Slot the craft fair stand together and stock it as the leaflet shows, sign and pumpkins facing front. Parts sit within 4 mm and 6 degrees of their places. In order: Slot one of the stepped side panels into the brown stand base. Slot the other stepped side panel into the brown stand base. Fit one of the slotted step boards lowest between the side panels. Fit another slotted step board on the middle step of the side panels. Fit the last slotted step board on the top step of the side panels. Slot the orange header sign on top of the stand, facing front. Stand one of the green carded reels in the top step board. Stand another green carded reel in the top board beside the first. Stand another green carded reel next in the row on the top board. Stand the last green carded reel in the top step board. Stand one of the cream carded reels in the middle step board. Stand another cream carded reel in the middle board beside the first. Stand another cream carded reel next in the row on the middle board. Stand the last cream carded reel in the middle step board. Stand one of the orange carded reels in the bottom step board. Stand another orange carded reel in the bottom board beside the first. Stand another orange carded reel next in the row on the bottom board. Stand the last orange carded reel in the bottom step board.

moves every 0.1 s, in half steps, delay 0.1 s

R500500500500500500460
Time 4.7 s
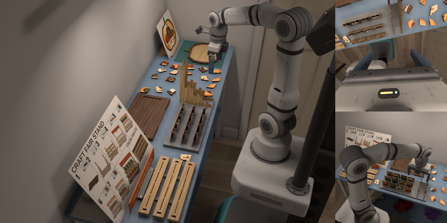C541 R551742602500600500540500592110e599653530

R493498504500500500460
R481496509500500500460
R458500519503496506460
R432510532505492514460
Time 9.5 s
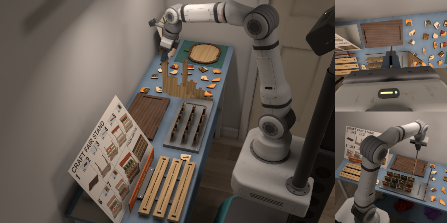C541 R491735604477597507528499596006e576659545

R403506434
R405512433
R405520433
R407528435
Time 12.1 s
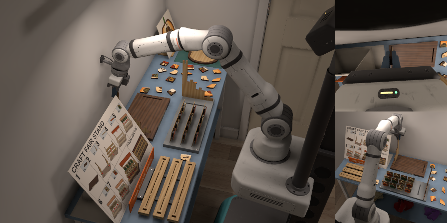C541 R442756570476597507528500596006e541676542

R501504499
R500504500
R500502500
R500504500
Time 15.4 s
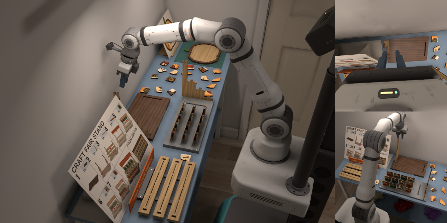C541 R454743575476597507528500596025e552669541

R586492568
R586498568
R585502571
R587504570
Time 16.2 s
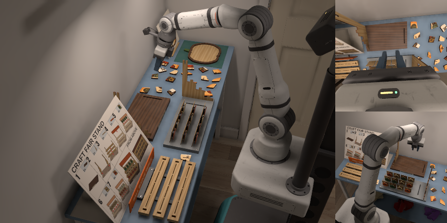C541 R491743605476597507528500596025e575660547

R584510573
R583512571
R581514570
R577514565
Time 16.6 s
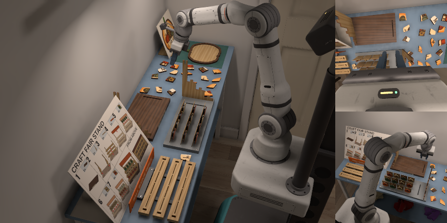C541 R508746619476597507528500596025e580659550

R568514557
R550512544
R532510530
R518510517
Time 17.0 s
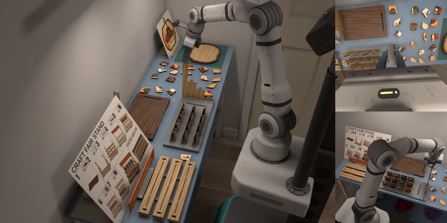C541 R519748629476597507528500596025e582660554

R508510509
hold
hold
R500500500
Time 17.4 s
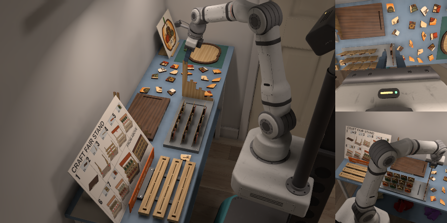C541 R520750630476597507528500596025e582660555

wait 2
R497512500
R493524501
R490540504
R488544505
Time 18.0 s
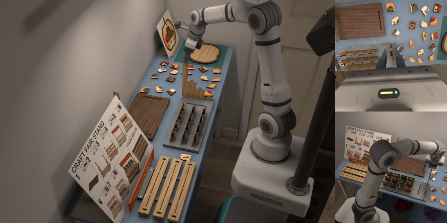C541 R519753630476597507528500596025e581661557

R490542504
R491530502
R496516498
R499504499
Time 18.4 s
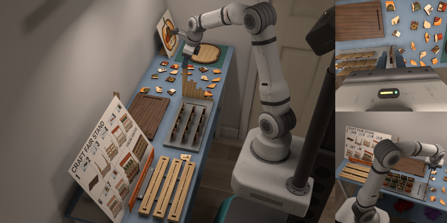C541 R517761631476597507528500596025e578663560

hold
R500500500500500500475
hold
hold
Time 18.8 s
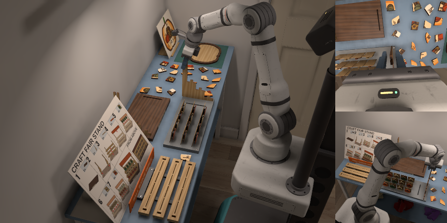C541 R517761631476597507528500596024e578663560

hold
hold
hold
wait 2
R500492500
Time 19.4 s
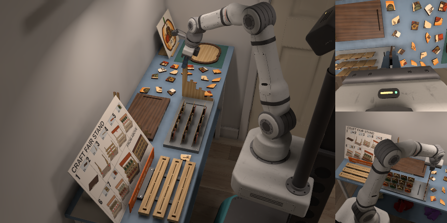C541 R517761631476597507528500596006e578663560

R500486500
R500480500
R500478500
R496472501
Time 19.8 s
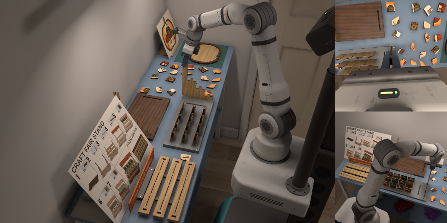C541 R517757631476597507528500596006e579662558

R484466501
R455468500
R425476500
R404488503
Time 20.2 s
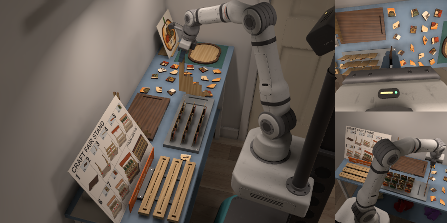C541 R509751631477597507528500596006e576663559

R394494504
R391500501501500501500
R389504503
R391506501
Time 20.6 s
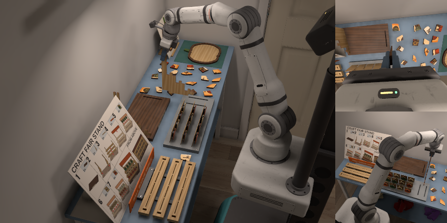C541 R487751632477597507528499596006e563670564

R392508503
R399512502
R413514502
R436512501
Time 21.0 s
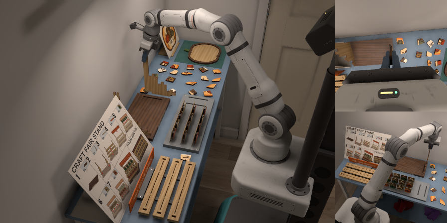C541 R468753632477597507528499596006e552679568

R457510501
R479510500
R490510501
hold
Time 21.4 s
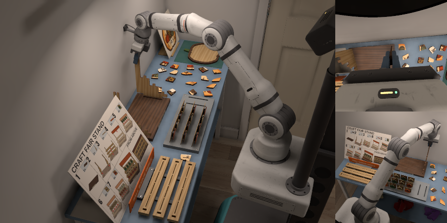C541 R460755633476597507528499596006e545686571

hold
hold
hold
R500500500
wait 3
R501500499
R500500497
R500500497
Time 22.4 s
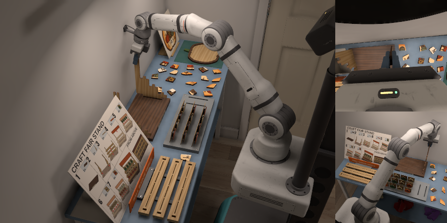C541 R460756633476597507528499596006e545686571

R500502497
R501504499
R500504500
R500504500
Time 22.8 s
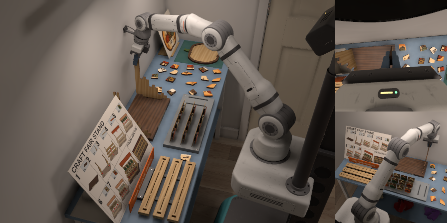C541 R460756632476597508528499596006e545686571

R500504500
R501504499
hold
R501504499
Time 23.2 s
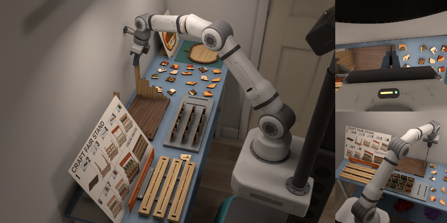C541 R460757632476597508528499596006e545686571

R500504500
R500504500
hold
hold
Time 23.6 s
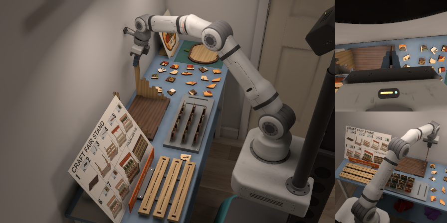C541 R460758632476597508528499596006e545686571

hold
R500502500
R500506500
R500508500
R500508500
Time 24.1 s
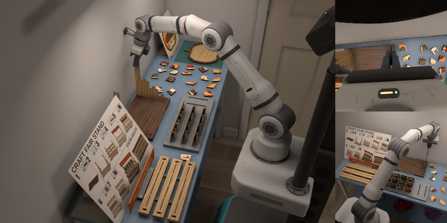C541 R460759632476597507528499596006e545686571

hold
hold
hold
R500500500500500500519
hold
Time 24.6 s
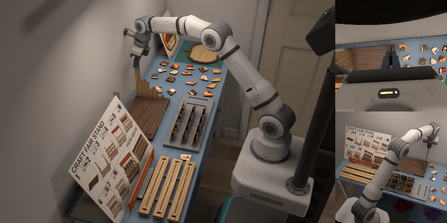C541 R460760632477597507528499596006e544687571

hold
hold
hold
hold
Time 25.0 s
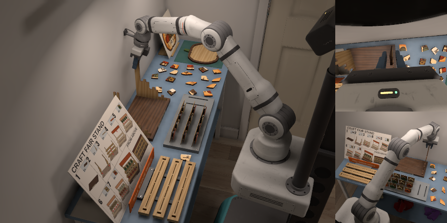C541 R460760632477597507528499596025e544687571

R503496500
R504484499
R509468498
R514442495
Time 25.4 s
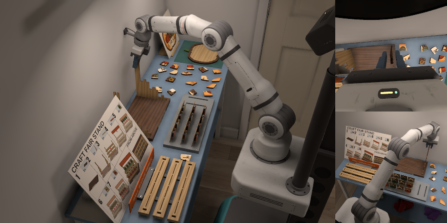C541 R461757632476597507528499596025e545685571

R522428491500500500521
R524434481
R525460465500498500500
R528488435500492500500
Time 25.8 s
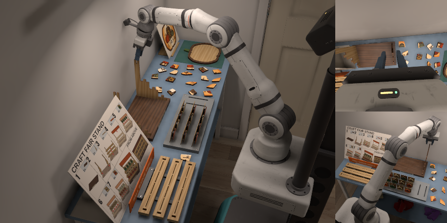C541 R465745628476597508527499596039e551679566

R533506408500484497500
R538518393502476496500
R539526390502468493500
R537530392502464493500
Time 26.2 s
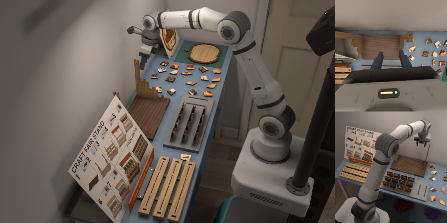C541 R472748608477597505512498599046e559668555

R536532390502464493500
R536536390502464493500
R536538393502464493500
R536538393503462495500
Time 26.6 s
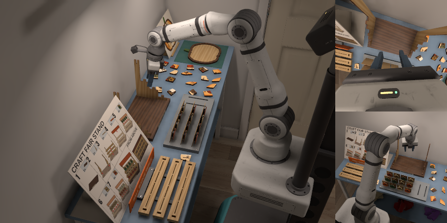C541 R479756586481598502486496599046e565663545

R536538393503462495500
R536540393502464493500
R534542394502464493500
R534542394502464493500
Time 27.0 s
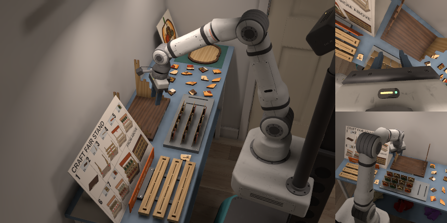C541 R486764564485599500460494592046e569659537

R536540393502464493500
R534542394502464493500
R534544394502462493500
R534544394502462493500
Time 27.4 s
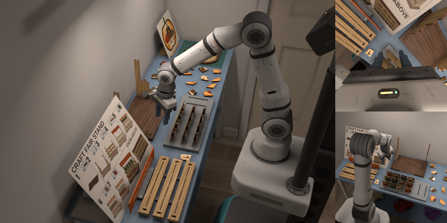C541 R493773542490600499437495578046e571658530

R535544396502464493500
R535544396500464494500
R534546394500464494500
R533546396502464493500
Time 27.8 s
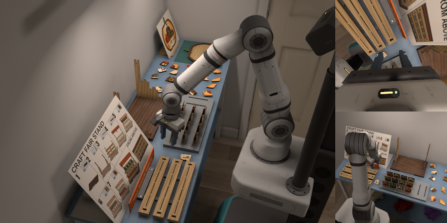C541 R500783520495600498419497559046e568659523

R533546396502464493500
R534546397502464493500
R532546398502466496500
R531546403502472496500
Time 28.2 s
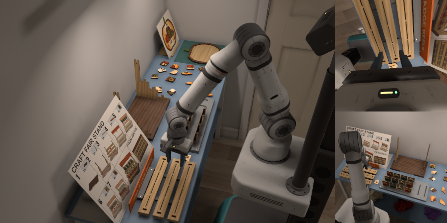C541 R507792499500600500407500537046e563662514

R527544411500480497500
R519534432499490499500
R512526454
R507518475
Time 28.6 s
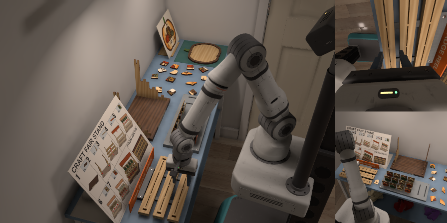C541 R511800485501600501404501528046e559665505

R504512486
R502506496
hold
hold
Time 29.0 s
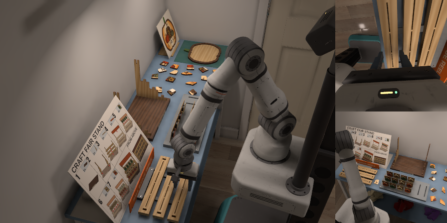C541 R512801483501600500404501528046e558666504

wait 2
R500506503
R500512506501500501500
R500522506
R500530503
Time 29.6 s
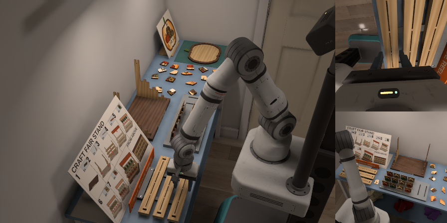C541 R512803484501600501404500528046e557667504

R500530503
R499522501
R500510500
hold
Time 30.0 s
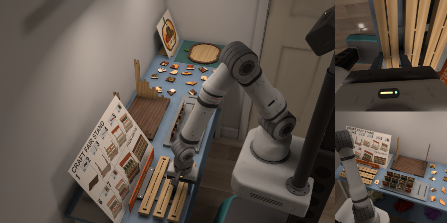C541 R511808484500600501404500528046e553670502

hold
R500500500500500500460
R500500500500500500460
R500500500500500500460
R500500500500500500460
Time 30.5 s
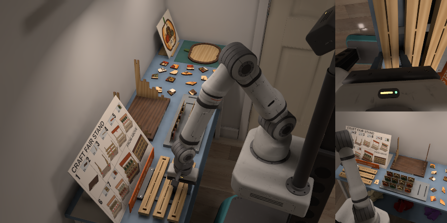C541 R512809484500600501404500528042e552670502

hold
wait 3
R500484500
R501466501
R501442507
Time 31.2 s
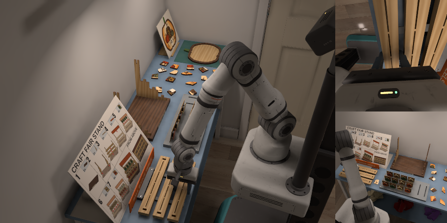C541 R512806484500600501404500528041e555668503

R499426520
R496420547
R493428573
R491442594
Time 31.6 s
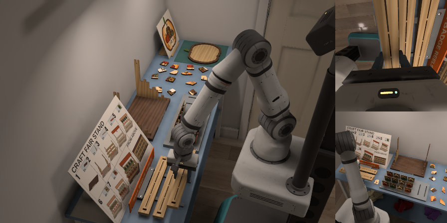C541 R511791493500600500404500528041e566661512

R487454603
R484464608
R481470611
R478478611
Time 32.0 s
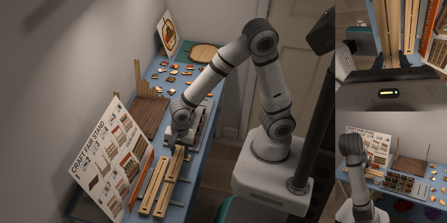C541 R508783514500600500404500528041e572658521

R474482612
R474488612
R471492612
R468496612
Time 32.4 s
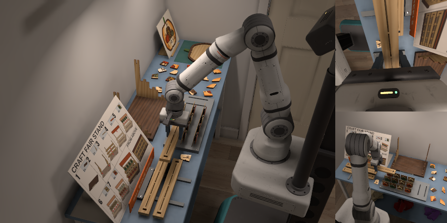C541 R504780534500600500404500528041e571658527

R466500611
R464504610
R464508610
R461514610500500500500
